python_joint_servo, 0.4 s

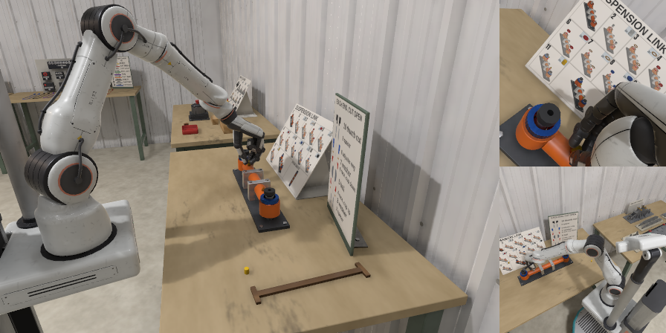R joints -32 25 102 -53 32 60, 648 301 102, -1 -1 -100, 100 -2 -1, 0, tips 21 55 176, 34 77 178, 9 75 177, -14 61 80, -31 59 73. Torso joints 529. Base. Camera 201 -772 549, 36 85 -38, 92 -40 -3
arm.servo_j([-0.555, 0.440, 1.783, -0.918, 0.565, 1.044])
arm.gripper.move(0.000)
arm.move_thumb(0.021, 0.055, 0.176)
arm.move_index(0.034, 0.077, 0.178)
arm.move_middle(0.009, 0.075, 0.177)
arm.move_ring(-0.014, 0.061, 0.080)
arm.move_little(-0.031, 0.059, 0.073)
torso.move(0.529)
base.move(0.000, 0.000, 0.000)

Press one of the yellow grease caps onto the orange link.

arm.servo_j([-0.554, 0.436, 1.781, -0.915, 0.568, 1.038])
arm.gripper.move(0.025)
arm.move_thumb(0.021, 0.044, 0.177)
arm.move_index(0.034, 0.089, 0.179)
arm.move_middle(0.009, 0.089, 0.179)
arm.move_ring(-0.014, 0.058, 0.089)
arm.move_little(-0.030, 0.056, 0.084)
